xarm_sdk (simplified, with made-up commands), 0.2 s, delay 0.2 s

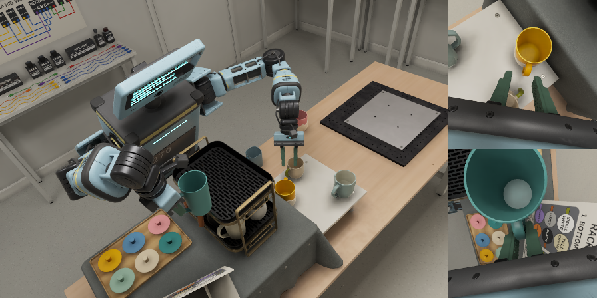R 561 -236 574, 0 24 -97, 100 0 0, 12. L 496 269 260, 30 -40 -87, -80 -60 0, 34. Base. Camera 1070 -408 1237, -59 41 -69, 68 72 -16
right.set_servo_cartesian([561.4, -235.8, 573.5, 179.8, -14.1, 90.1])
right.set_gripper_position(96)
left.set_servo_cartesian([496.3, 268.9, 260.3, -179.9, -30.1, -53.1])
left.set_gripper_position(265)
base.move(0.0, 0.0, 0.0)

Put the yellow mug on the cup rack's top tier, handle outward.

right.set_servo_cartesian([561.0, -234.2, 574.0, 179.8, -14.0, 90.2])
right.set_gripper_position(3)
left.set_servo_cartesian([496.0, 269.8, 260.6, -179.8, -30.2, -53.1])
base.move(-0.3, -16.8, -2.6)
